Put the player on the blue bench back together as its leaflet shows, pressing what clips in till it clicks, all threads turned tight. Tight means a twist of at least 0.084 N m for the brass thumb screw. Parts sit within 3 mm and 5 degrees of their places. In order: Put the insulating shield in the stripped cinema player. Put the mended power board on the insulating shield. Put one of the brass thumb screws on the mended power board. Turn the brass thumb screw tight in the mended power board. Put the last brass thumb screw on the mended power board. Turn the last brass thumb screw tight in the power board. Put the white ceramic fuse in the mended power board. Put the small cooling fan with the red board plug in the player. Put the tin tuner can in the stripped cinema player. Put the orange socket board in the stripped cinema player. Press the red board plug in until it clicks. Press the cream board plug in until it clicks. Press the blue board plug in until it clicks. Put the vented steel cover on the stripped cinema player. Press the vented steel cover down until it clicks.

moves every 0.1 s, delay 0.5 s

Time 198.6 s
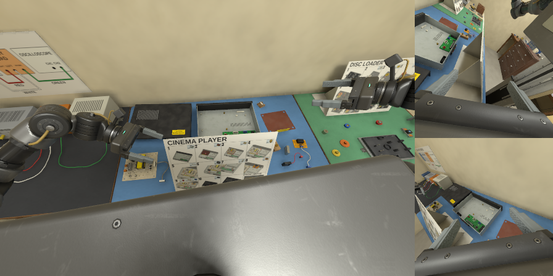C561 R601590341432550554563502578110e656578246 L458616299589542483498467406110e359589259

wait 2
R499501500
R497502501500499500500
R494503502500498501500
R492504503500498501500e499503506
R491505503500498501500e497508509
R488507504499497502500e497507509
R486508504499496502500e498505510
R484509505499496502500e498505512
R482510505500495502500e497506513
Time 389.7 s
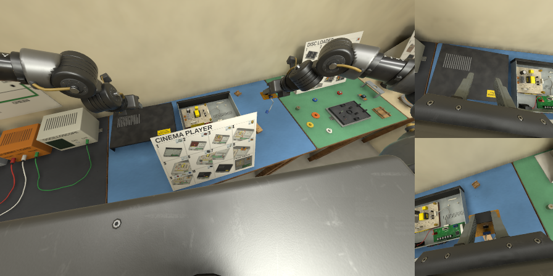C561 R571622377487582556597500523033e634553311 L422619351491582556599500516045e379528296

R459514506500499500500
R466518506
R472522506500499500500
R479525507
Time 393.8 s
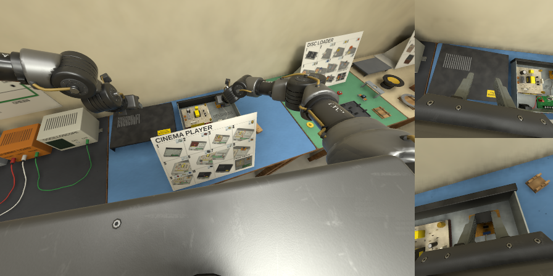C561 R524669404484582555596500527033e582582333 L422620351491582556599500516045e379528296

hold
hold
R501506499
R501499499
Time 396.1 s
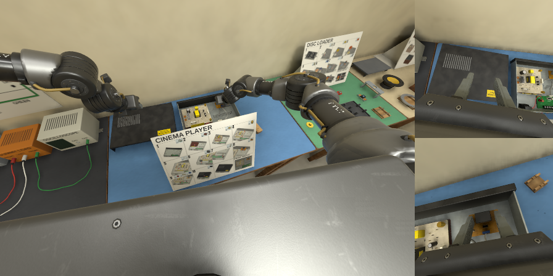C561 R525668405484582555596500527046e581581334 L422620351491582557599500516045e379528297

R500494500
R500483500
R494476495498500499500
R483478485495500499500
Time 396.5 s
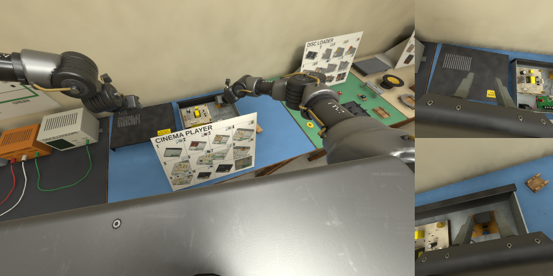C561 R525668404484582556596500527046e581581334 L422620351491582556599500516045e379528296

R474484473493500498500
R472494459491500497500
R475499451491500497500
R480501445491500497500
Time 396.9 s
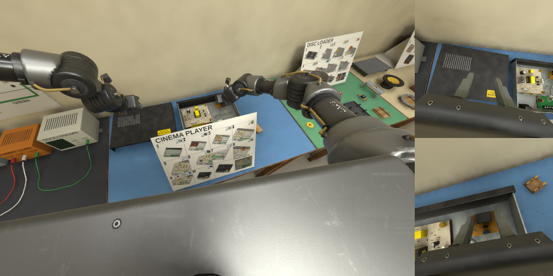C561 R525665404484582556596500527046e583580334 L422620351491582556599500516045e379528296

R486501443492500497500
R490501443493500498500
R492501445493500498500e492503500
R495501452494501498500e491498502
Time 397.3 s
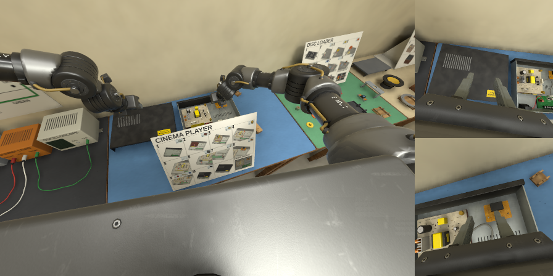C561 R516659394486587548596500527046e579576336 L422620351491582556599500516045e379528297

R497501466496501499500e492496502
R499501483
hold
hold
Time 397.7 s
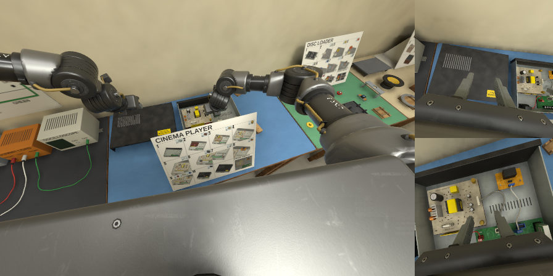C561 R509659371489592539596500527046e575578336 L422620351491582556599500516045e379528297

hold
R499500500500500499478
hold
hold
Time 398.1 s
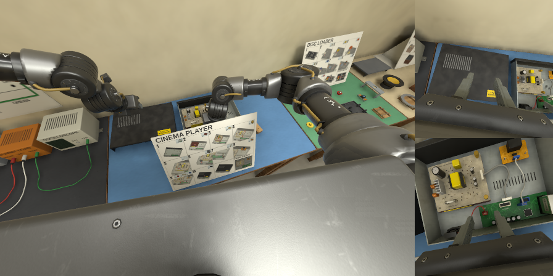C561 R508659357491594534597500526046e573577337 L422620351491582557599500516045e379528297

hold
R501500500
hold
R500502500
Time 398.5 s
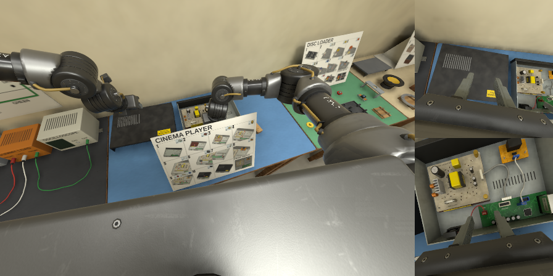C561 R508659357491594533597500526046e572577336 L422620351491582556599500516045e379528296

R499511504499499500500
R498520508
R499522507
R499518504
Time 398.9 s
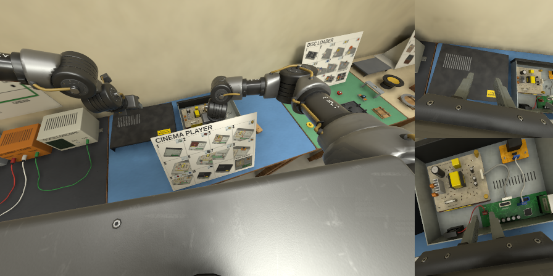C561 R508659357492594533597499526024e572577337 L422620351491582556599500516045e379528297

R500510501
R500503500
hold
hold
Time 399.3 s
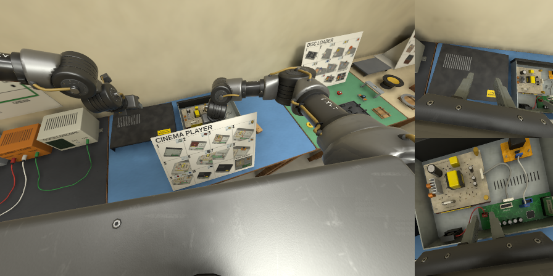C561 R507663359491594532596500527024e572579336 L422620351491582557599500516045e379528297

hold
R500500500500500500476
hold
hold
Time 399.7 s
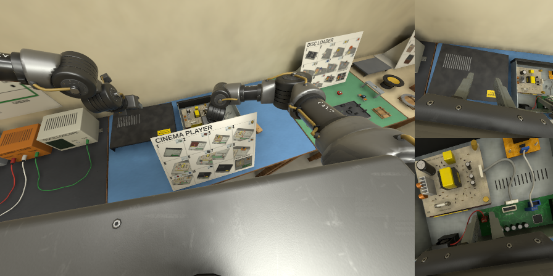C561 R507668360491594532596500527024e571582335 L422620351491582556599500516045e379528297

hold
hold
hold
R500501500
R500504500
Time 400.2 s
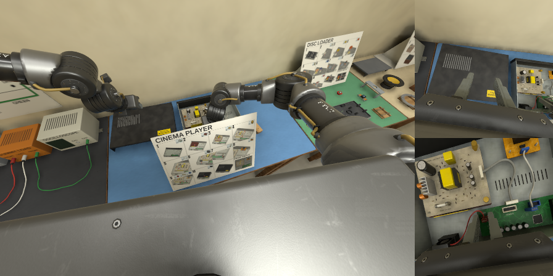C561 R507668360491594532596500527012e571582335 L422620351491582556599500516045e379528297

R500507499
R500510499
R500512500
hold
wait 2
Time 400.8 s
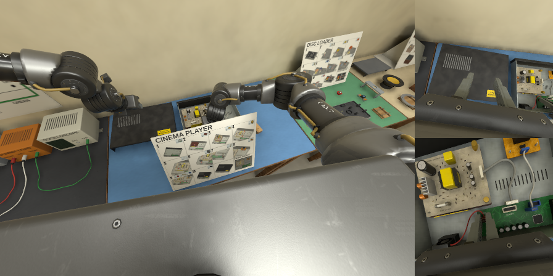C561 R507668360491594533596500527010e571582335 L422620351491582557599500516045e379528297

R500504499
R500499499
R500498499
R500497499
hold
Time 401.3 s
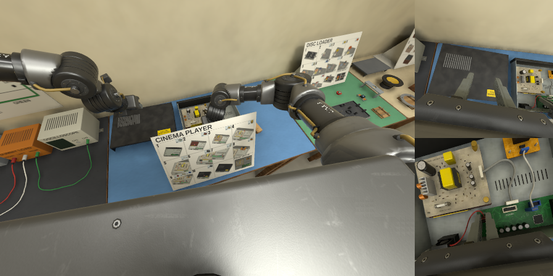C561 R507669361491594534596499527010e571582336 L422620351491582557599500516045e379528298

hold
hold
R500497499500500500511
hold
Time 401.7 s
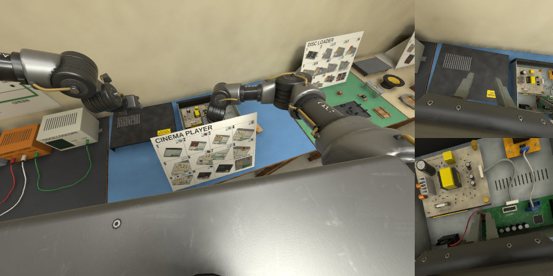C561 R507668359491594533596500527010e571582334 L422620351491582556599500516045e379528296

hold
hold
L500500500
hold
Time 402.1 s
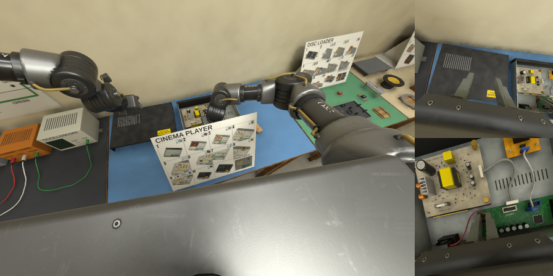C561 R507669359491594533596500527010e571582334 L422620351491582556599500516045e379528296

hold
hold
hold
R500489500
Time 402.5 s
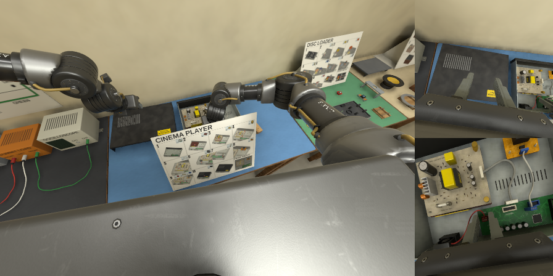C561 R507668360491594533596500527021e571582335 L422620351491582557599500516045e379528297

R500479502
R501478513
R506484525
R518494529
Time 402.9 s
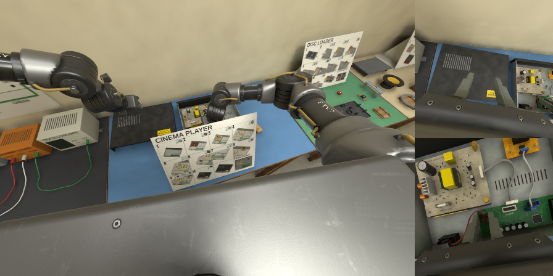C561 R507668360491594533596500527021e571582335 L422620351491582556599500516045e379528297

R530503524
R535506507
R532505492501500501500
R519502489
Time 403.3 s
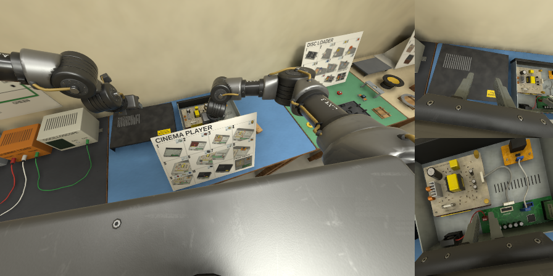C561 R507662362491594533596500527021e572578336 L422620351491582557599500516045e379528297

hold
hold
hold
hold
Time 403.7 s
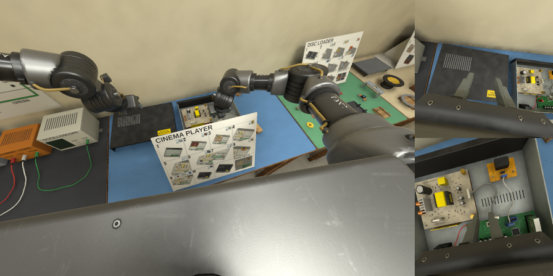C561 R518661370492594532596499527021e580576336 L422620351491582556599500516045e379528296

hold
hold
R501500499
R501500500
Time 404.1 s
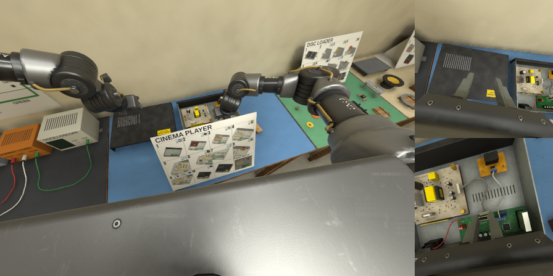C561 R522662368491594533596500527021e586576335 L422620351491582557599500516045e379528297

hold
hold
hold
R500500499500500500517
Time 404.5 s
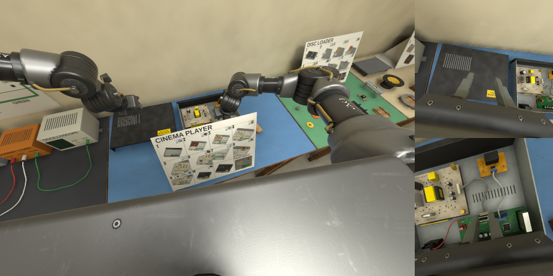C561 R522662368491594533596500527021e586576335 L422620351491582556599500516045e378528297

hold
hold
hold
R500501501
R499510504
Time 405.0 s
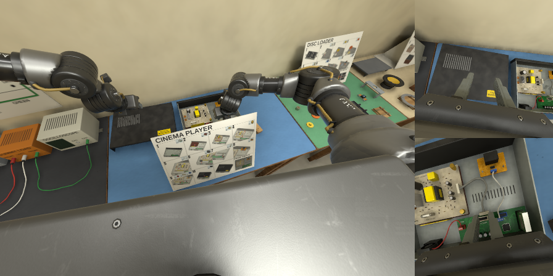C561 R522662368491594533596500527021e586576334 L422620351491582556599500516045e379528296

R498520507
R498522507
R498517505
R499509501
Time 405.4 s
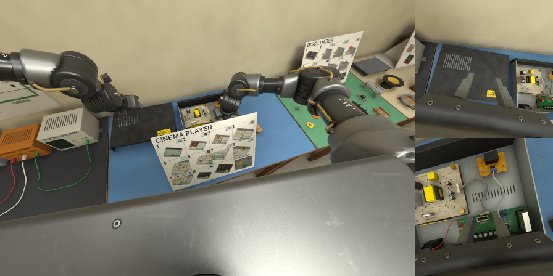C561 R522662367491594533596500527038e586577334 L422620351491582556599500516045e379528296

hold
R500499499500500500500
hold
hold
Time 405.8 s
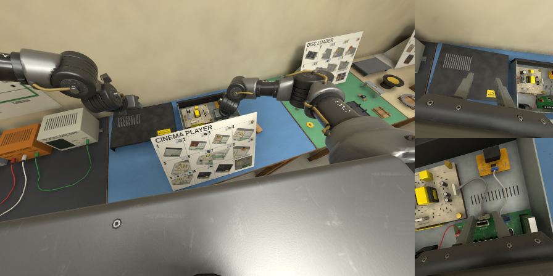C561 R522668370491594533596500527038e584580334 L422620351491582556599500516045e379528297

hold
hold
R499500501
hold
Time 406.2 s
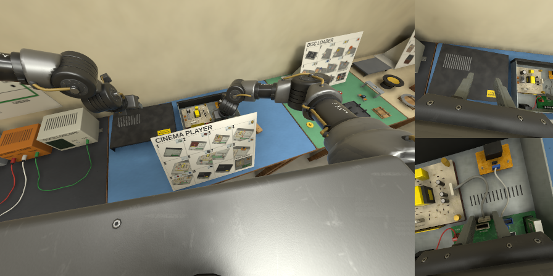C561 R522671370491594533596500527038e584581333 L422620351491582557599500516045e379528297

hold
hold
R500500500500500500462
hold
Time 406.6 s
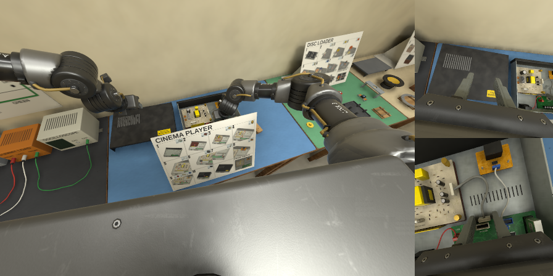C561 R522671370491594533596500527038e584581333 L422620351491582556599500516045e379528296

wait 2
R500500499
hold
R500497499
R500491499
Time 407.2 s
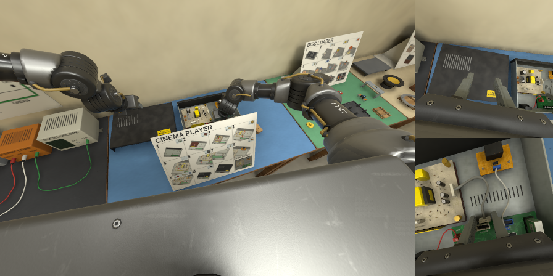C561 R521671370491594533596500527026e583581333 L422620351491582556599500516045e379528296

R500486498
R500485496
R499490494
R498497491
R498501491
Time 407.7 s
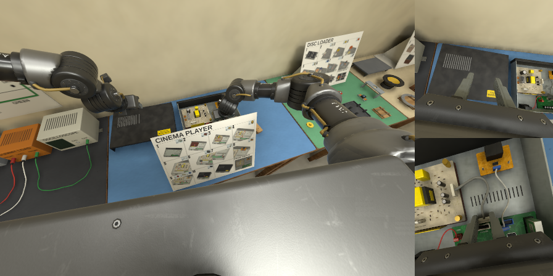C561 R521670370491594533596500527025e583581333 L422620351491582556599500516045e379528296

hold
hold
hold
R500503500
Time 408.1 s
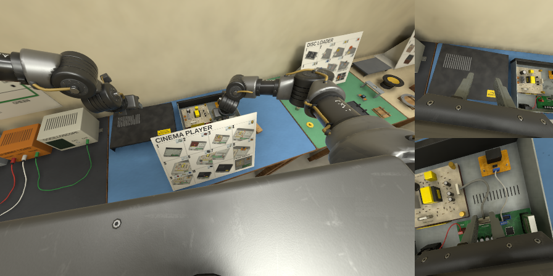C561 R521665368491594533596500527025e584579334 L422620351491582557599500516045e379528297

R500507500
R500508500
R500507500
R500507500
R500508500
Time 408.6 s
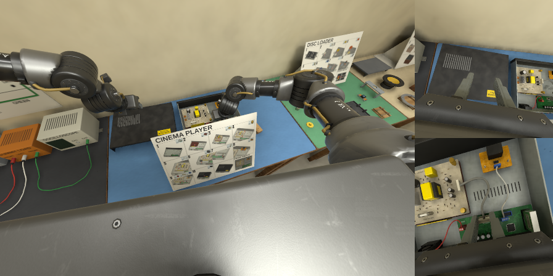C561 R521666367491594533596500527025e584579334 L422620351491582556599500516045e379528297

R500511500e499503499
R500513500e498504499
R500513500e498505499
hold
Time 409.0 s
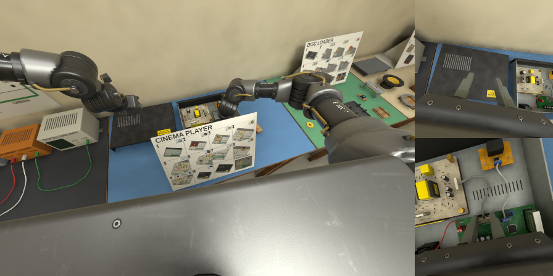C561 R521668367491594533596500527025e584581334 L422620351491582557599500516045e379528297

hold
hold
hold
R501505499
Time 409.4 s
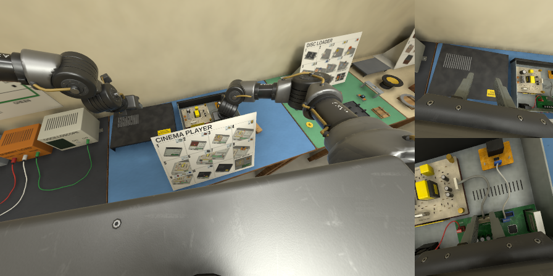C561 R520669368491594534596500527025e583581335 L422620351491582557599500516045e379528298

R501499499
R500498499
hold
hold
hold
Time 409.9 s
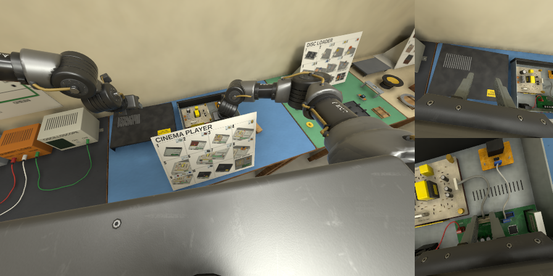C561 R520669368491594534596500527025e583581335 L422619351491582557599500516045e379528297

hold
R500498499500500500512
hold
hold
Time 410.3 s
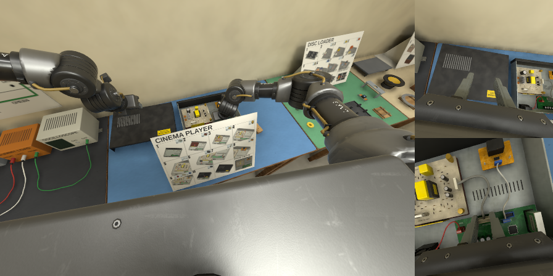C561 R521668366491594533596500527025e584580333 L422619351491582556599500516045e379528296

hold
hold
hold
hold
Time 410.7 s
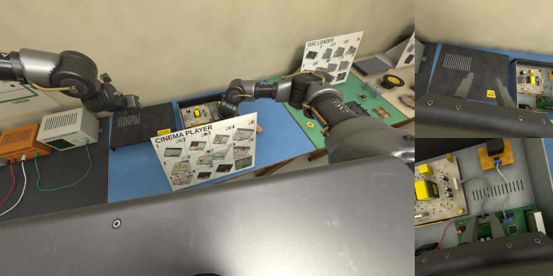C561 R521669366491594533596500527025e584580333 L422619351491582556599500516045e379528296

hold
R501489500
R502478501500500501500
R506476510499501503500
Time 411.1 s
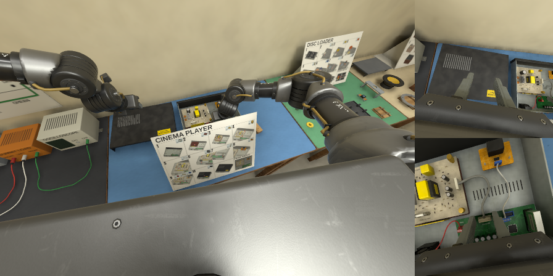C561 R520668367491594533596500527037e584580334 L422619351491582557599500516045e379528297

R513481517497501505500
R523490516494501510500
R530497506493501513500
R528500490494501513500
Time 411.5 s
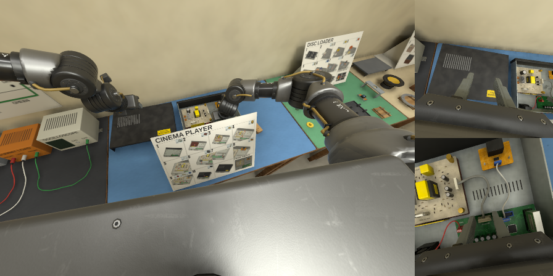C561 R521667366491594533596500527037e584579334 L422619351491582556599500516045e379528296

R519500477496501510500
R509500480498500506500
R502500491
hold
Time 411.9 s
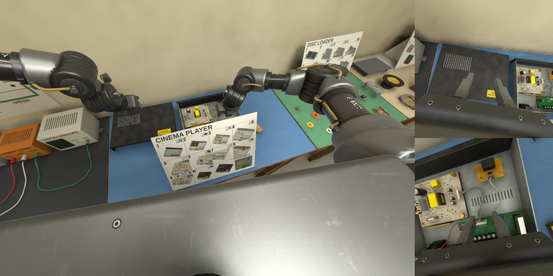C561 R526659372484594529596508525037e593574333 L422620351491582557599500516045e379528296

hold
hold
hold
hold
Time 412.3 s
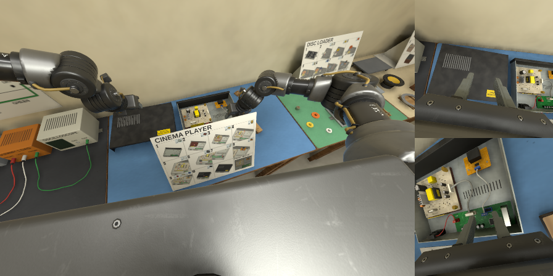C561 R534659366471593523594524523037e608576327 L422619351491582557599500516045e378528297

R501499499
hold
hold
hold
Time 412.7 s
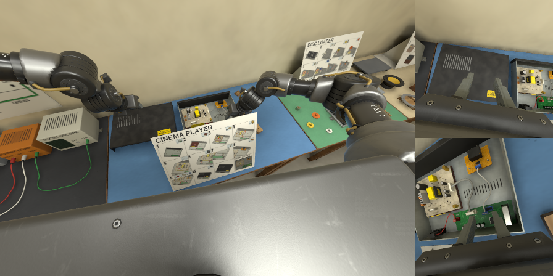C561 R534659365471593523594524523037e609576326 L422620351491582556599500516045e379528296

R500500500
hold
R497506501500500500494
R493516504
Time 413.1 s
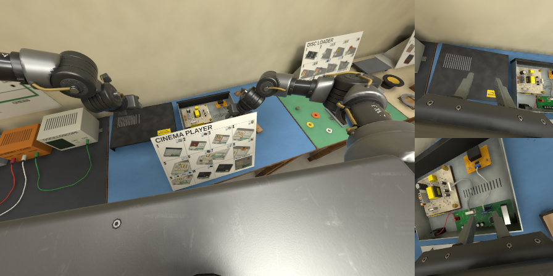C561 R535659365471593523594524523037e609576326 L422619351491582557599500516045e379528297

R492522506499500500500
R494521504
R497514502
hold
R500501499
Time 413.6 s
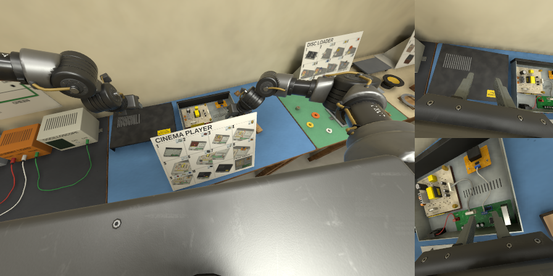C561 R534660366470593523594524523037e609576326 L422619351491582557599500516045e379528297

hold
hold
hold
hold
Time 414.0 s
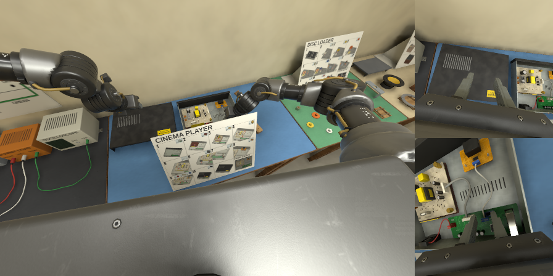C561 R532668367470593522594524523031e605581326 L422620351491582556599500516045e379528296

hold
R499500500
hold
hold
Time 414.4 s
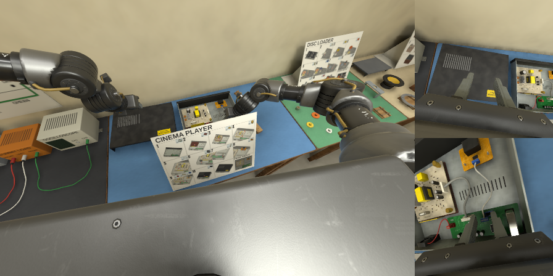C561 R532668367470593523594524523031e604581326 L422619351491582556599500516045e379528296

hold
R500499500500500500469
hold
hold
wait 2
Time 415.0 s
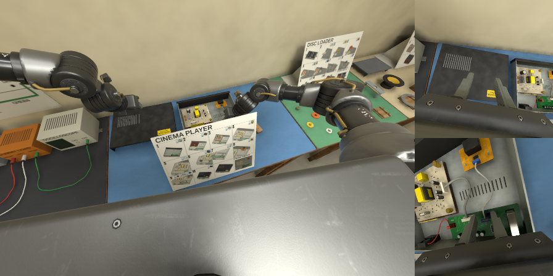C561 R531668367470593523594524523031e604581326 L422619351491582556599500516045e379528296

hold
R500497500
R501492500
R501490501501500498500
R501492502503500496500
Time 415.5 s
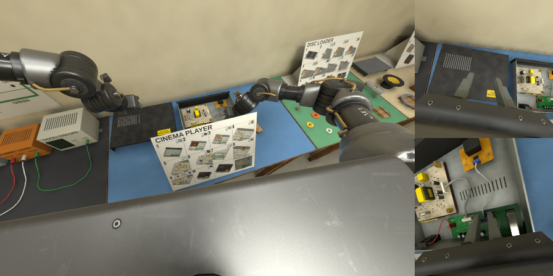C561 R531668367470593523594524523016e604581327 L422619351491582556599500516045e379528296

R502496503505500493500
R503499504507499491500
R504500505508499490500e488495507
R503500505508499490500
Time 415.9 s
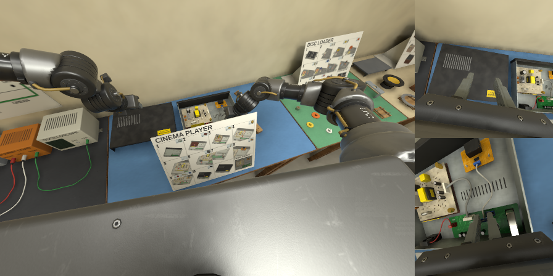C561 R532666367471593523594524523016e605581327 L422619351491582556599500516045e379528296

R503500504506500492500
R502502502504500495500
R501502501502500497500
hold
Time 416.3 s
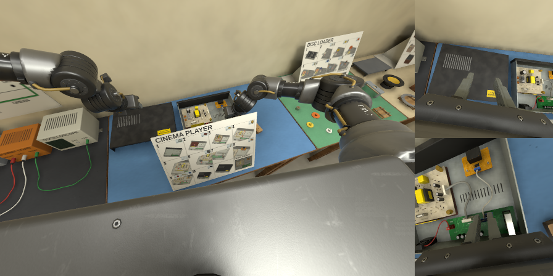C561 R533665369480593530596512526016e602579328 L422619351491582556599500516045e379528296

hold
hold
R500503499
R500507498
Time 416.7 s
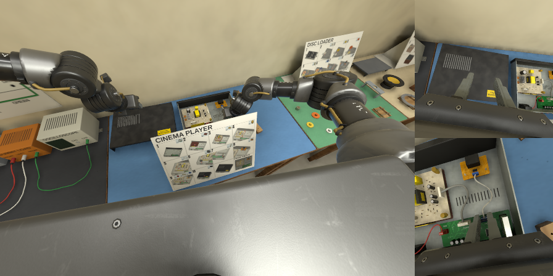C561 R534665370489592537596501526016e598578330 L422619351491582556599500516045e379528296

R500508499
R500507500
R500508500
R500509499500499500500
R500512499
